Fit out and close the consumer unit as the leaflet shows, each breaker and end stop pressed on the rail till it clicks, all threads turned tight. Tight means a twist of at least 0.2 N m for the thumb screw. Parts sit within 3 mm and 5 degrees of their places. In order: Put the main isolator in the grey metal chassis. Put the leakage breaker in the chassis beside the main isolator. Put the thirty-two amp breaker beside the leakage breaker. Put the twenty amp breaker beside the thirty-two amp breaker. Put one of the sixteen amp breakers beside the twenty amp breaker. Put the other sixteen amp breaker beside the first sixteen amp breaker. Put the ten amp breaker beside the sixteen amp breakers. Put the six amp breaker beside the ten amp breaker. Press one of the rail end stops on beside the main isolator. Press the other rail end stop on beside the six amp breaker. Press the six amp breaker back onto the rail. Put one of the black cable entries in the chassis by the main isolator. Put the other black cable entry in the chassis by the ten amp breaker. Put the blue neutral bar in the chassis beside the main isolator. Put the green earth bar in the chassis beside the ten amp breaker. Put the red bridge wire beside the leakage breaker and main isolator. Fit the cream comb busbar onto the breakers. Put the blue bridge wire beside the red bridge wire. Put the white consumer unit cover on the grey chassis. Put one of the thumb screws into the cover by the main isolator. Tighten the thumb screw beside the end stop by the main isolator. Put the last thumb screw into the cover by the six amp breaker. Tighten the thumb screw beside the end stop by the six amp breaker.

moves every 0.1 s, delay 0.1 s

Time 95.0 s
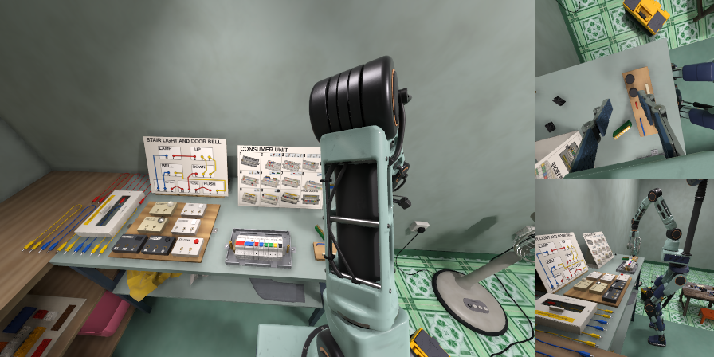C541 R587645343504600499490499400055e527521306

R503500509
R507501520500499500503
R512502535500498499500
R516502547
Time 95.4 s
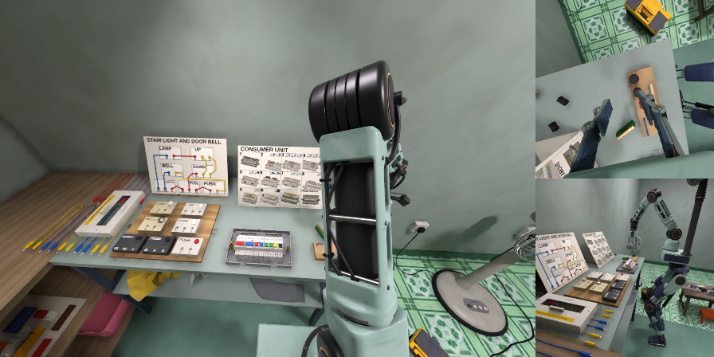C541 R589646349504600498491499400058e529525311

R518502556500498499500
R519503558500498499500
R520502559501498499500
R520503558502498499504
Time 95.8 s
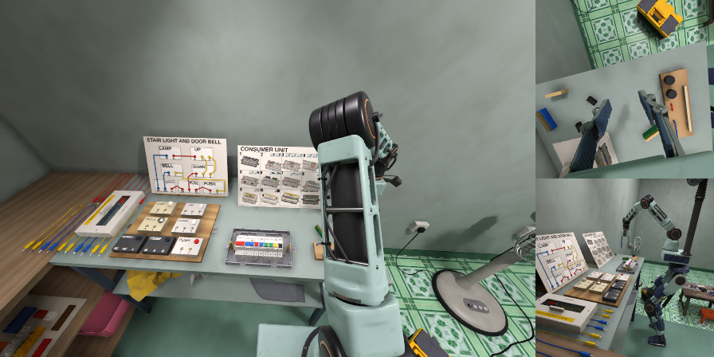C541 R598647373506600497494498400058e536540325

R520505558502498498500
R520509557501498498505
R519516553502498498500
R517521545502499498500
